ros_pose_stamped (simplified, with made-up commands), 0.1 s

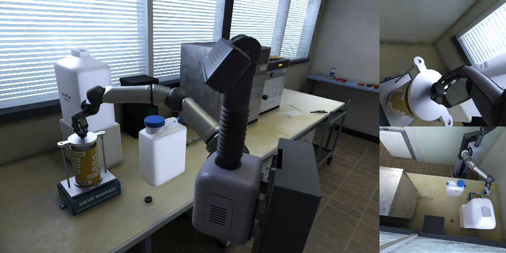R 676 -139 319, 1 -1 -100, 99 -11 1, 26, tips 13 19 104, 18 58 105, 3 59 105, -11 53 102. Base. Camera -29 535 769, 31 -86 -41, -93 -36 5
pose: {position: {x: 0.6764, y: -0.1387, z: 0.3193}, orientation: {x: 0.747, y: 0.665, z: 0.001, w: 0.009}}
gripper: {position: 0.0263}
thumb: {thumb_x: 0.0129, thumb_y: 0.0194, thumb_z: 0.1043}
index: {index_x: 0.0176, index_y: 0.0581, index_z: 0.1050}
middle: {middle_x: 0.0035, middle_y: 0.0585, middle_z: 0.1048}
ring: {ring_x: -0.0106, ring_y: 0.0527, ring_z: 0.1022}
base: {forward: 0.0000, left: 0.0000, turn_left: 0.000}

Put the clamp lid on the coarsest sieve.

pose: {position: {x: 0.6761, y: -0.1383, z: 0.3216}, orientation: {x: 0.747, y: 0.665, z: 0.001, w: 0.009}}
gripper: {position: 0.0112}
thumb: {thumb_x: 0.0147, thumb_y: 0.0455, thumb_z: 0.0954}
index: {index_x: 0.0168, index_y: 0.0414, index_z: 0.0994}
middle: {middle_x: 0.0037, middle_y: 0.0481, middle_z: 0.1013}
ring: {ring_x: -0.0106, ring_y: 0.0528, ring_z: 0.1022}
base: {forward: -0.0001, left: -0.0001, turn_left: 0.000}
